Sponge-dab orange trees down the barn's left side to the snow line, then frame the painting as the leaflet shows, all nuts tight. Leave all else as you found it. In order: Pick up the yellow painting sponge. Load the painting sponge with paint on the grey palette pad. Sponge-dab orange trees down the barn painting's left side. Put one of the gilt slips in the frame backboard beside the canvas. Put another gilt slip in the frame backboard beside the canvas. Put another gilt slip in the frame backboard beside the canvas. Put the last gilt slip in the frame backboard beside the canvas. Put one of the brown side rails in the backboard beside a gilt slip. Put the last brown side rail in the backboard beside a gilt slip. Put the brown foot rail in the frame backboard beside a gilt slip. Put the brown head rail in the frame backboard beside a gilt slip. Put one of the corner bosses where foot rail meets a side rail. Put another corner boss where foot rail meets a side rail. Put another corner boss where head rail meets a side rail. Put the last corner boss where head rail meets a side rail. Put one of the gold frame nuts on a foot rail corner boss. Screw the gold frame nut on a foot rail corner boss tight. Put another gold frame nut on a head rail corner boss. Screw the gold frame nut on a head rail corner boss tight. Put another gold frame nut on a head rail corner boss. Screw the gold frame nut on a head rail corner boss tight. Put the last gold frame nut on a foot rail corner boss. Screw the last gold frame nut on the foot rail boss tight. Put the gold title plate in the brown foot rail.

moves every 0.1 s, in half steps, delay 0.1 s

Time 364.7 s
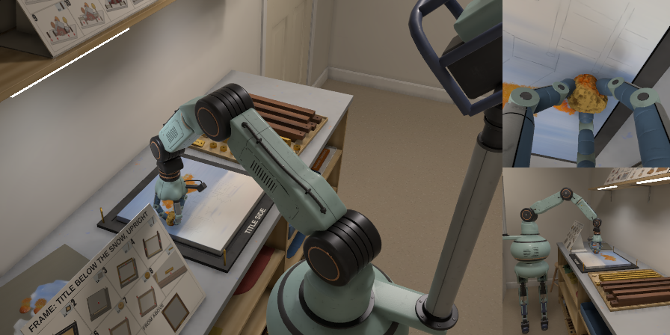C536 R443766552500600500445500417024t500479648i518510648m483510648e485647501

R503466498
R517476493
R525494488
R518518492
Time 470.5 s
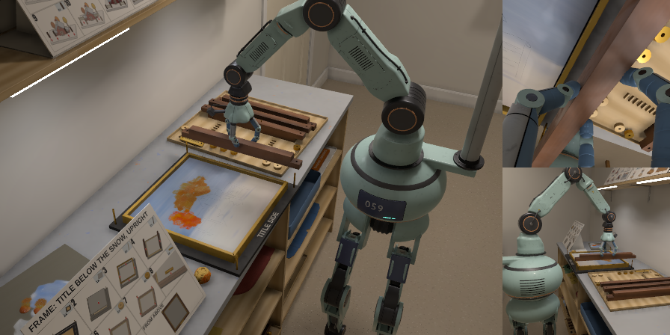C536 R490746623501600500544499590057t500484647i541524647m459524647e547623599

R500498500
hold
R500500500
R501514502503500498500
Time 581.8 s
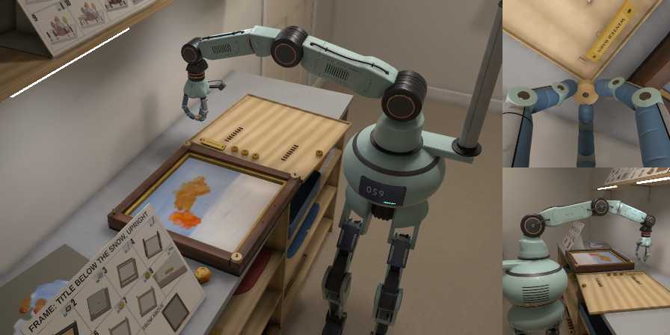C536 R451750670500600500458500409023t500480646i517509646m484509646e528668635

B541500499
B548500499
B553500500
B558501500
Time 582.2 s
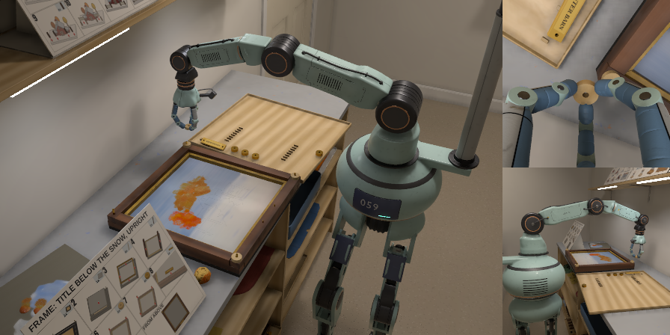C536 R444750654500600500457500410023t500480646i517509646m484509646e522668623

B561501499
B566500499
B568500500
B569500500
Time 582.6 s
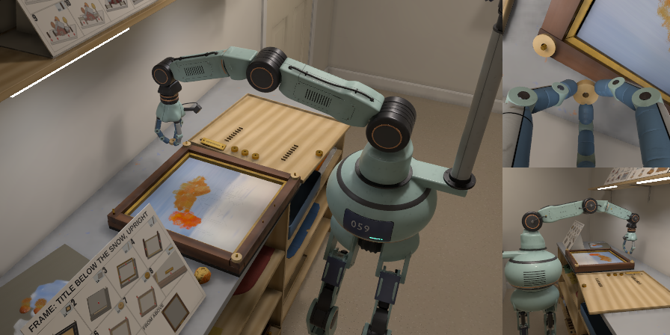C536 R432750629500600500457500410023t500480646i517509646m484509646e511668598

B570500499
B570500499
Ri492493496m508494496 B568501500
B566501500
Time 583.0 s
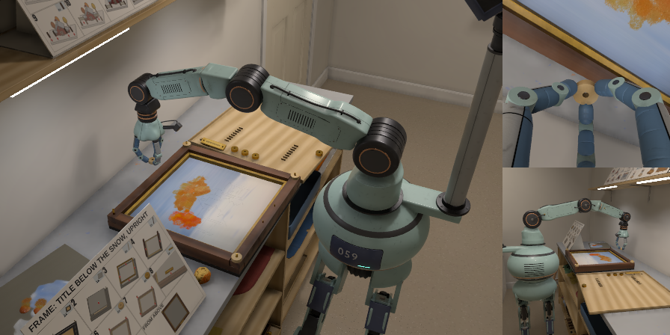C536 R417750597501600500457500410023t500480646i517509646m484509646e495668563

B564500499
B559500499
B554500500
B549500500
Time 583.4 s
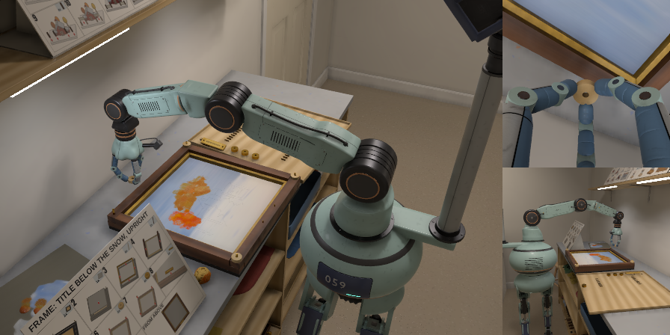C536 R406750573501600500457500410023t500480646i517509646m484509646e483668539

B544500499
B537500499
B530500500
B522500500
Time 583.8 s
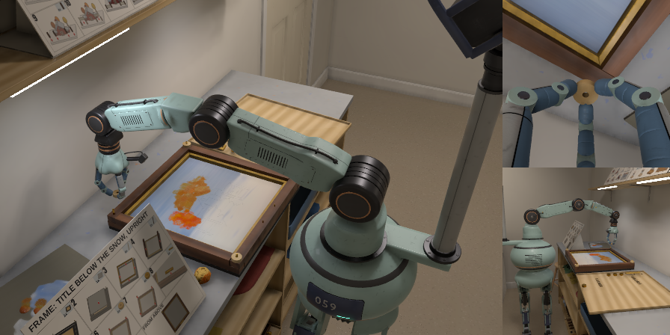C536 R400750560501600500457500410023t500480646i517509646m484509646e478668527

B514500500
B506500500
hold
hold
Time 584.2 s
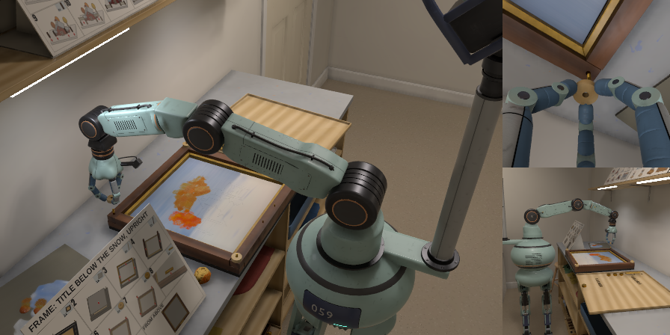C536 R398750555501600500457500410023t500480646i517509646m484509646e475668520

hold
hold
R498516492
R498530488503500501500
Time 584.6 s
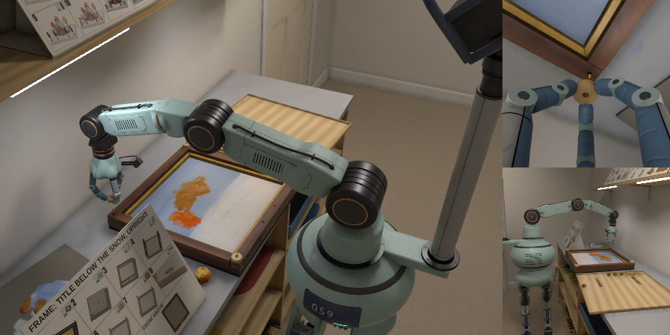C536 R398750555500600500457500410023t500480646i517509646m484509646e475668521

R499532491
R500524496501500502500t500509496i491494495m507493496
R500514500
hold
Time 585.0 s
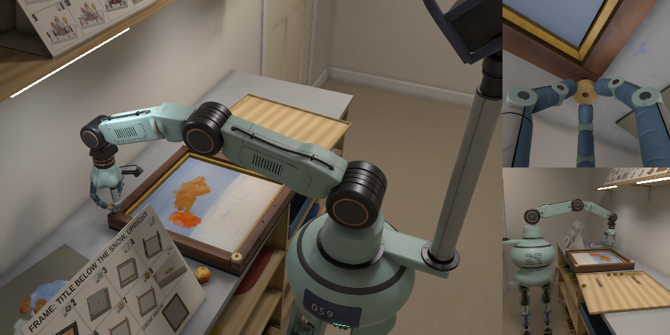C536 R398757553500600501457501410023t500480646i517509646m483509646e474669519

R500500500
hold
hold
R500502500
R500506500
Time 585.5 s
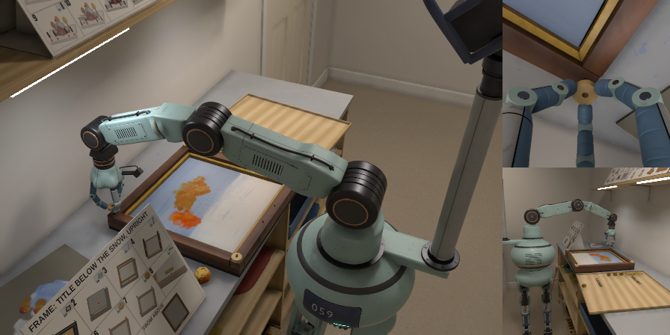C536 R398757553500600501457501410023t500480646i517509646m483508646e474669519

R500510500
R500510500
R500510500
R500512500i493494496m508495496
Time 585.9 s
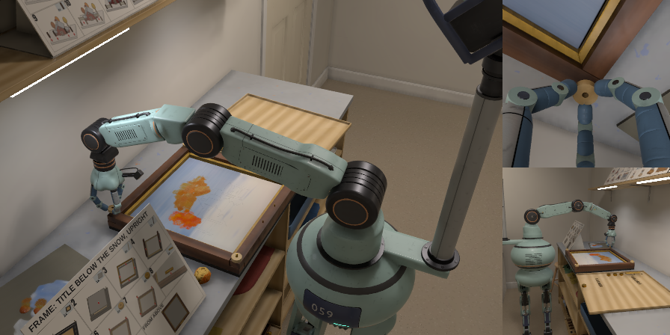C536 R398759553500600501457501410023t500480646i517509646m483508646e474670520

R500512500
R500510500
R500512500
R500512500
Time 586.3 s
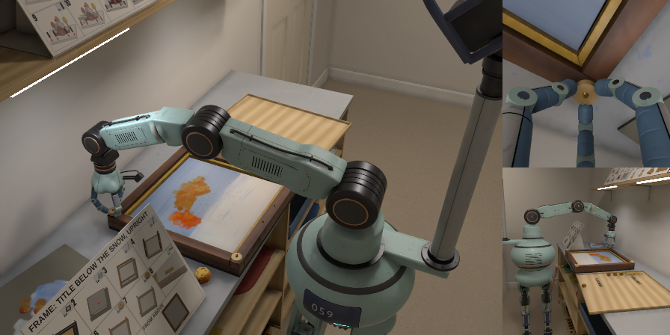C536 R398761553500600501457501410023t500480646i517509646m483509646e474671520

R500510500
hold
R500504500
R500500500
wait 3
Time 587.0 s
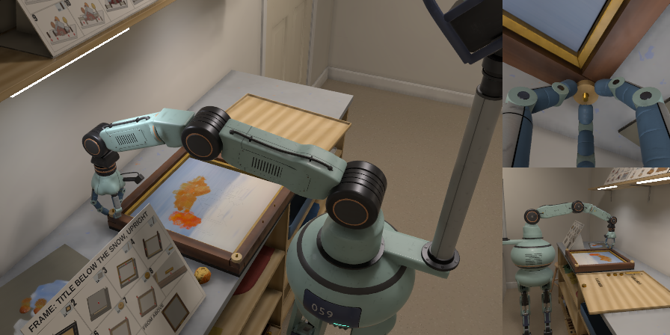C536 R398763553500600501457501410023t500480646i517509646m483509646e473672520

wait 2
R501502502t500505498i496496498m504497498
Rt500501500i499500500m501500500
Rt500498500i502501500m498501500
Rt500496500i503502500m497501500
Ri503501500m497501500
Rm498501500
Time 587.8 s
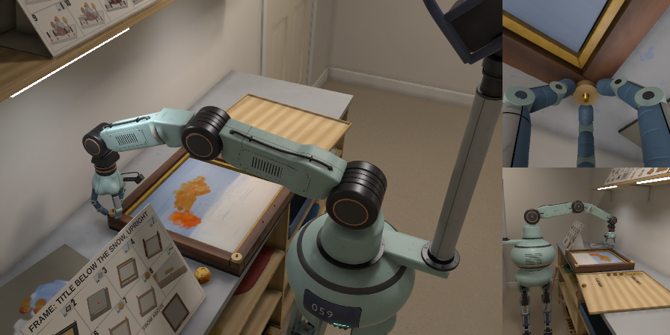C536 R398763554500600501457501410028t500478646i519511646m481510646e473672520

Rt500498500
Ri502501500
hold
Ri502501500
R500488500
R501462502i502500501
R514446517500506500500i501500501m499501500
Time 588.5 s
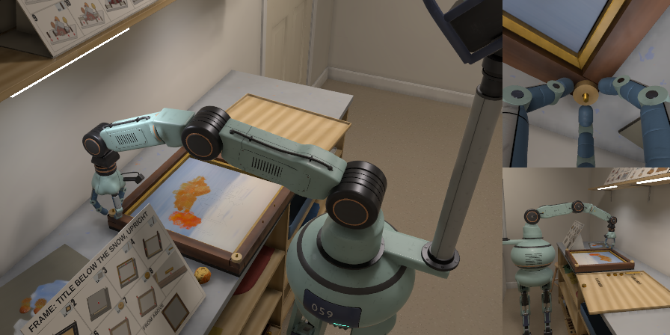C536 R398761554500600501457501410032t500476646i522512645m479511646e474670520

R546448548500516500500t500499501i500501501m498501500
R573462576500524500500
R588480590499530498500i500501500m499501500
R593496594499532498500
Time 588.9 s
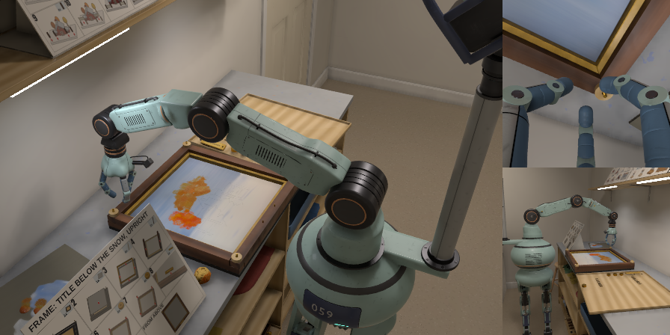C536 R407751563499600501447501415034t500475646i522513646m478512646e479659524

R594500596500532500500
R597500597500532500500
R596500595499532498500
R595500593501532497500
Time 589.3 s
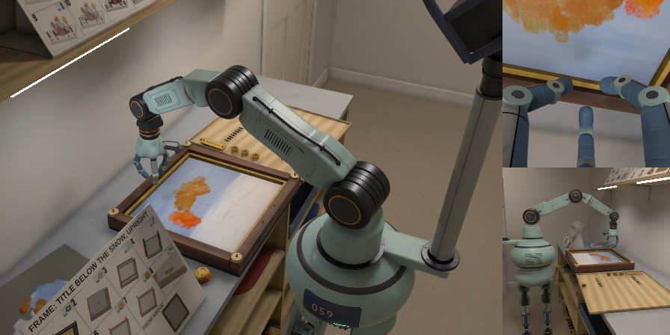C536 R428751584499600500428500430035t500474647i522513646m478513646e489651534

R596500595501532497500
R593500594500530500500
R595500598500532500500
R596500595501532497500
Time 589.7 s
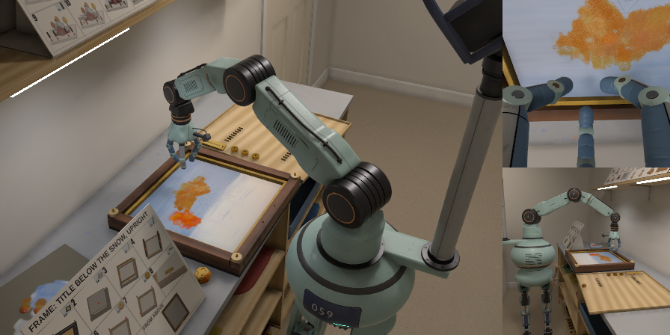C536 R451751608500600500412500452035t500475647i522513646m478513646e502650549

R596500595501532497500
R594500596502532499500
R593500594500530500500
R596500595500530500500
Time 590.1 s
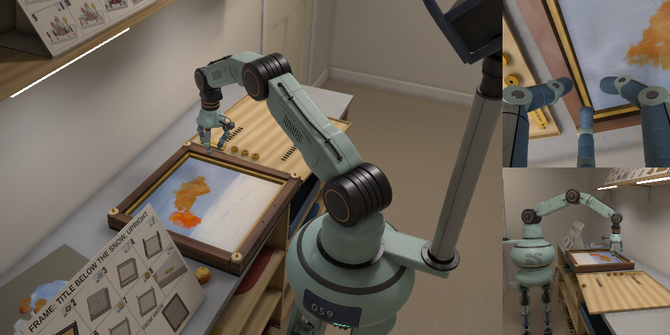C536 R473751629500600500403500475035t500475647i522513646m478513646e513656561

R592500592502530499500
R582500582502528499500
R564502563502522499500
R541502539502514499500
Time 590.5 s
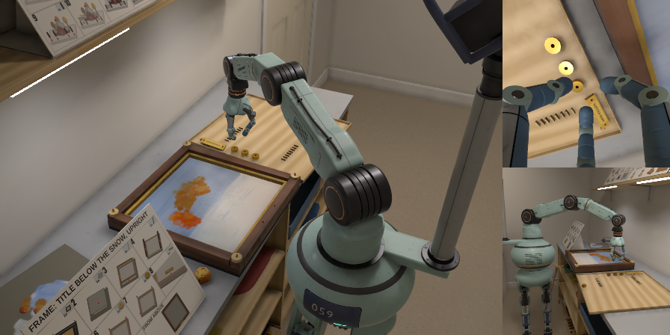C536 R490751647500600500400500495035t500475647i522513646m478513646e522665569

R517500518
hold
hold
hold
